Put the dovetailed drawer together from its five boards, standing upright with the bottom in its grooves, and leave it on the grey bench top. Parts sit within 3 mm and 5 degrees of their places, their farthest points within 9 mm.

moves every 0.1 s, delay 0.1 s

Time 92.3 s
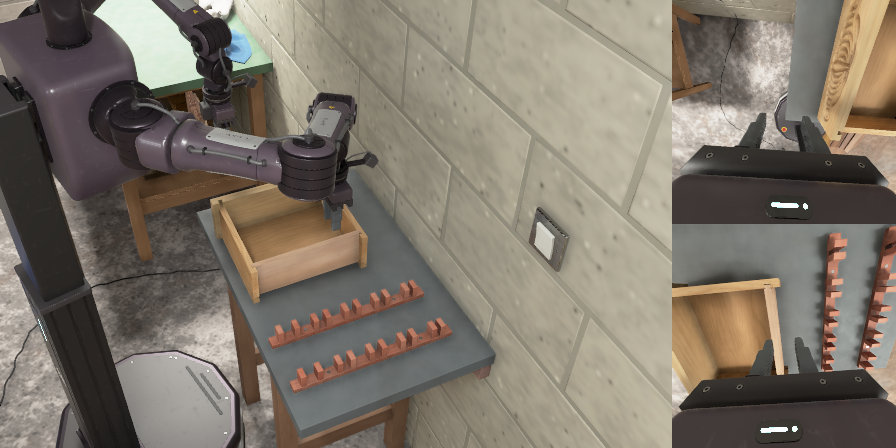C543 R498781555500600500541500409030e486689487 L429780629500600500540500409050e377677669

R497496495
hold
hold
hold
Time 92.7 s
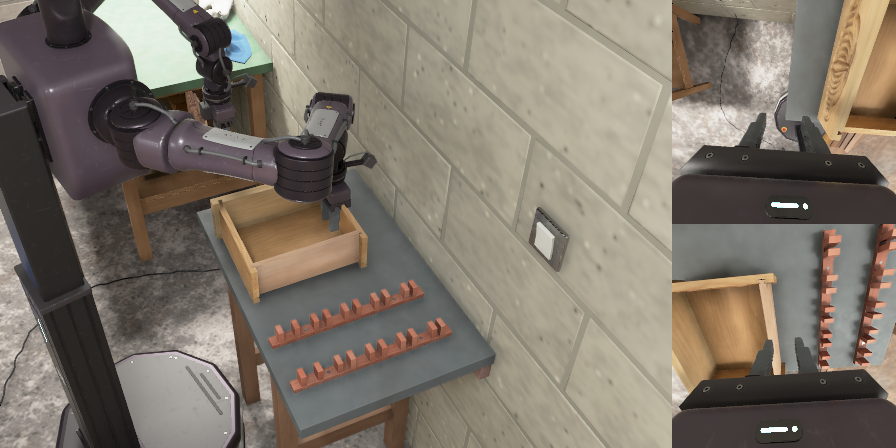C543 R497779553500600500541500409030e485688484 L429780629500600500540500409050e377677669

R500503504
R503508509
R508516517
R512523524
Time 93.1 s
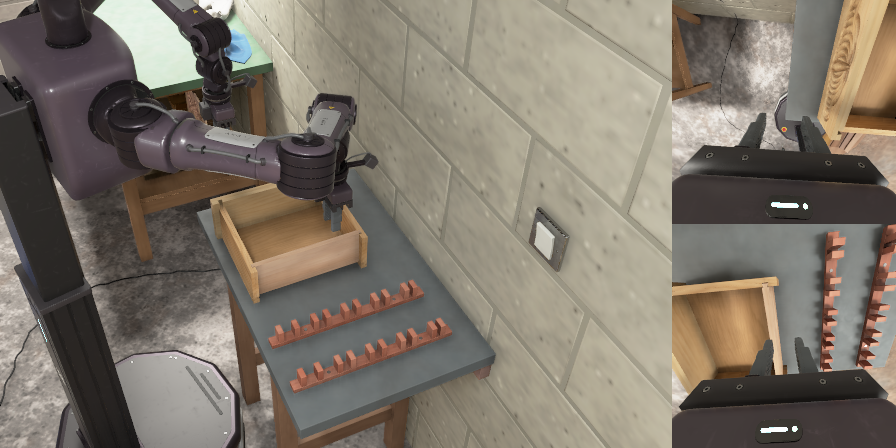C543 R498782555500600500540500409030e486688486 L429780629500600500540500409050e377677669

R514526528
R514526528
R512524524
R509521518
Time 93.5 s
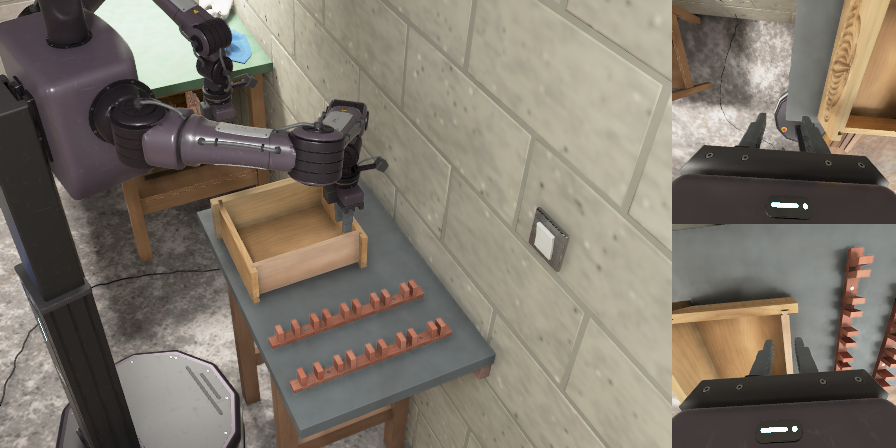C543 R505794567499600499541500409030e490693501 L430780629500600500540500409050e377677669

R504516510
R501512503
R499510500
R498509499
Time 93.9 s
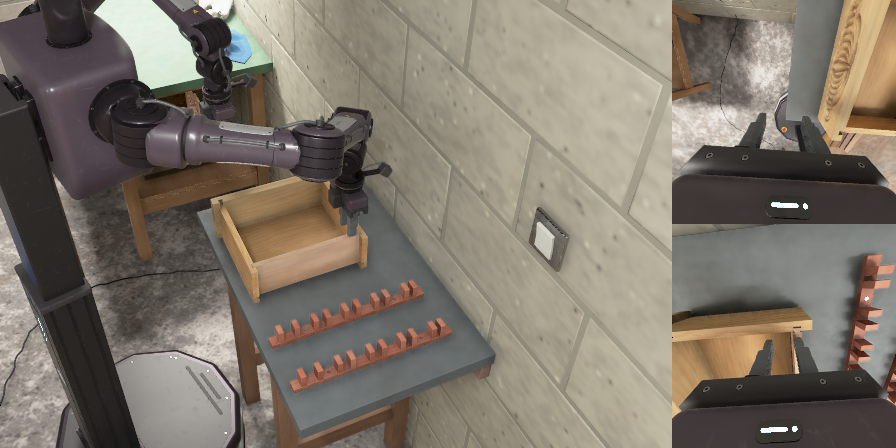C543 R507801571500600499540499409030e490697508 L429780629500600500540500409050e377677669

R497510499
R497512499
R497513499
R497511499
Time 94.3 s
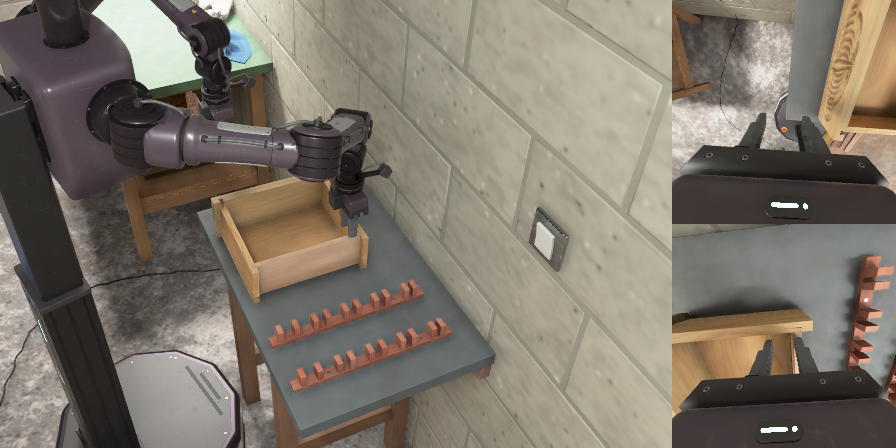C543 R508801571501600499540499409030e490698509 L429780629500600500540500409050e377677669

R497504499
R496495499e501494498
R495481497e501488492
R495469494
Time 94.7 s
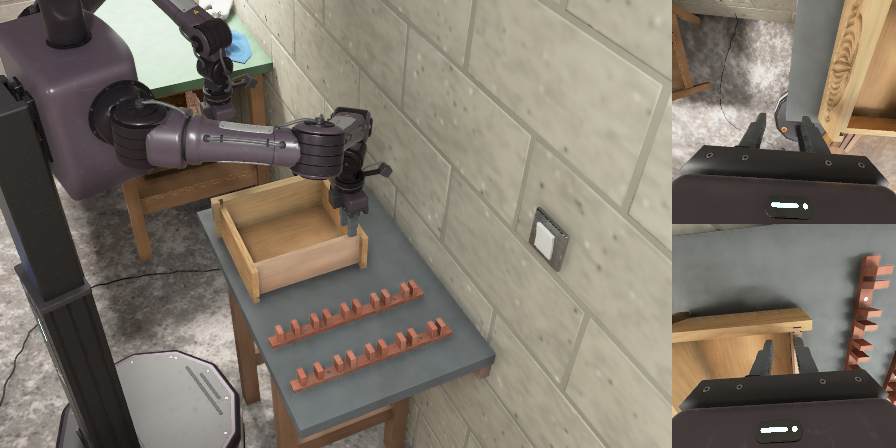C543 R507800571500600499541499409030e490697509 L430781630500600500540500409050e377677669

R492468488
R488473481
R487479477
R487482476
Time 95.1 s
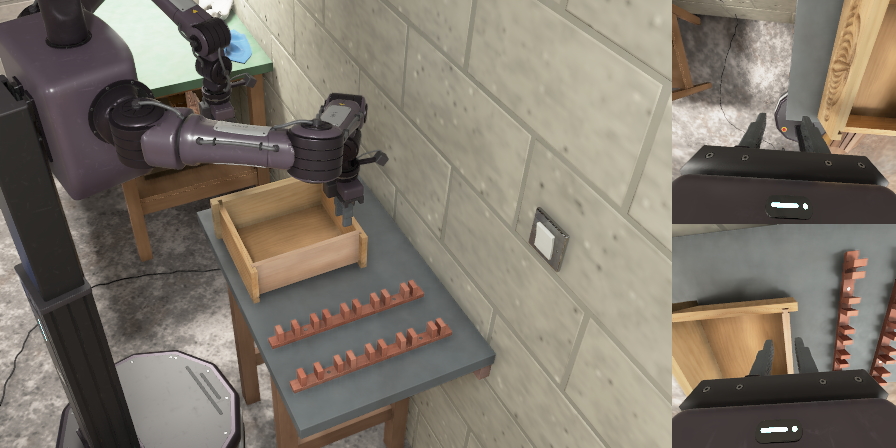C543 R504787565500600500541500409030e490691500 L429780629500600500540500409050e377677670

R487483476
R487484478
R490488484
R493493489
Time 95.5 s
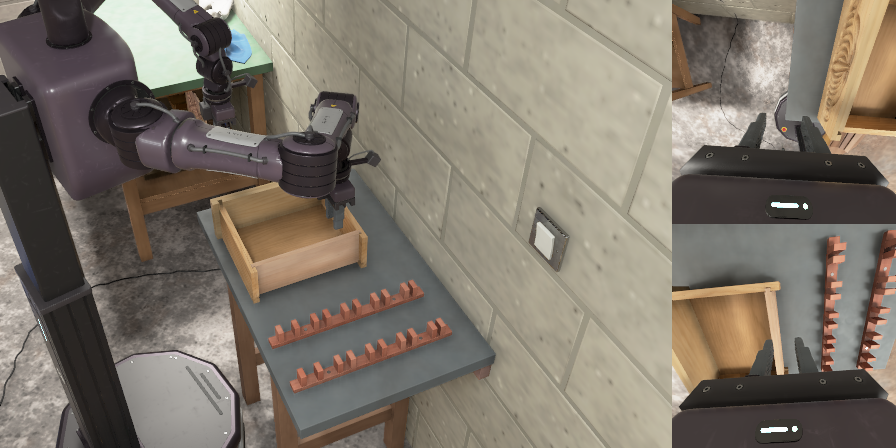C543 R499780555500600500541500409030e487688488 L429780629500600500540500409050e377677669

R496496495
hold
hold
hold
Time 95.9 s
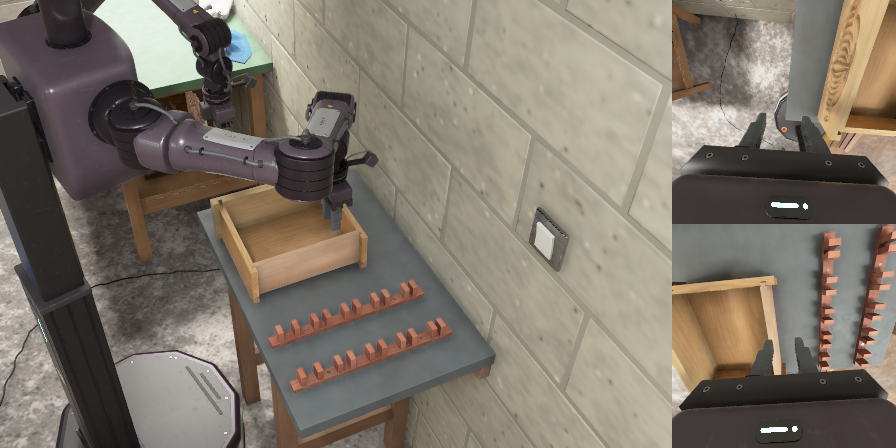C543 R498779553500600500541500409030e486688484 L429780629500600500540500409050e377677669

R500503504
R503508509
R507516516
R511523524
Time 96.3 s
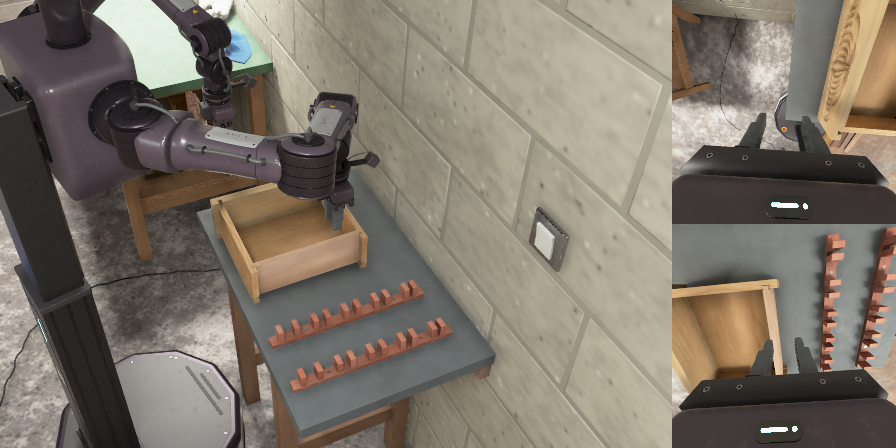C543 R499782556500600500541500409030e486688487 L429780629500600500540500409050e377677669

R513527528
R513528528e506511537
R510525523e504509534
R507521517
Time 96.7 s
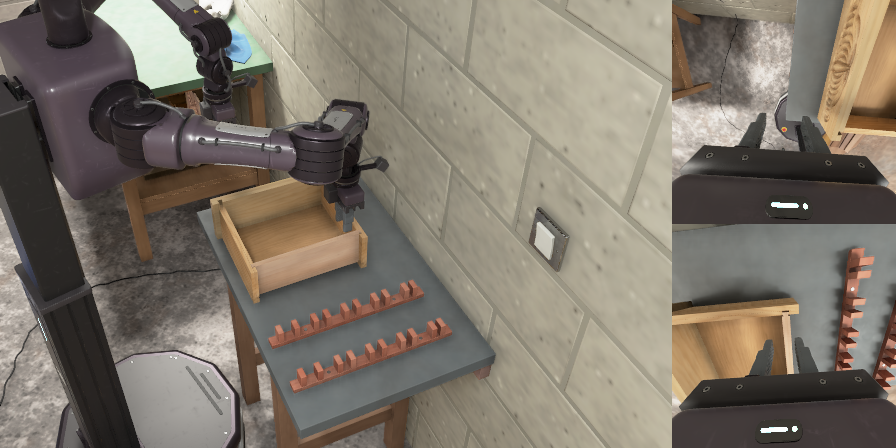C543 R505794568499600499541500409030e490693501 L430780629500600500540500409050e377677669

R504516508
R501512502
R500509500
R498509500
